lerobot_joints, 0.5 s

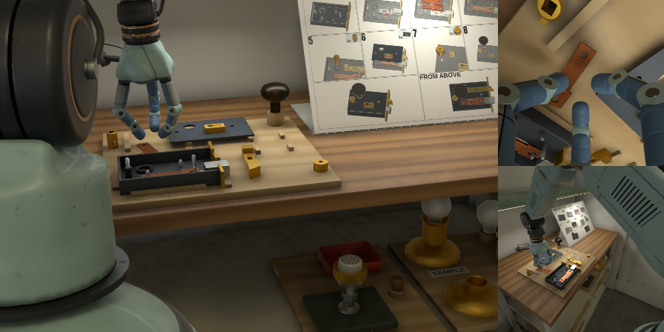R joints -6 40 87 -4 43 62, 553 52 50, 3 -3 -100, 59 -80 4, 25, tips 0 -22 146, 17 10 145, -18 10 145. Torso joints 274. Base. Camera -511 -247 424, 92 12 -38, 12 -99 -3
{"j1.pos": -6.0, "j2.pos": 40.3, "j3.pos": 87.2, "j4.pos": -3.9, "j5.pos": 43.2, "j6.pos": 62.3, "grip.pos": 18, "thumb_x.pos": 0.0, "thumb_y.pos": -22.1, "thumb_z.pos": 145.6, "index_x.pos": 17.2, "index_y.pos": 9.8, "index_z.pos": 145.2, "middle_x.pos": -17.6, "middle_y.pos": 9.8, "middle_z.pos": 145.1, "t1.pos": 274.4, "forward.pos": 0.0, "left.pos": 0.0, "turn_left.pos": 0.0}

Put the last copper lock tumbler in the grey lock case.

{"j1.pos": -5.6, "j2.pos": 41.8, "j3.pos": 84.8, "j4.pos": -1.1, "j5.pos": 45.5, "j6.pos": 62.5, "grip.pos": 20, "thumb_x.pos": 0.0, "thumb_y.pos": -22.5, "thumb_z.pos": 146.6, "index_x.pos": 20.1, "index_y.pos": 11.3, "index_z.pos": 146.5, "middle_x.pos": -19.4, "middle_y.pos": 11.3, "middle_z.pos": 146.3, "t1.pos": 274.4, "forward.pos": -0.2, "left.pos": 0.0, "turn_left.pos": 0.0}
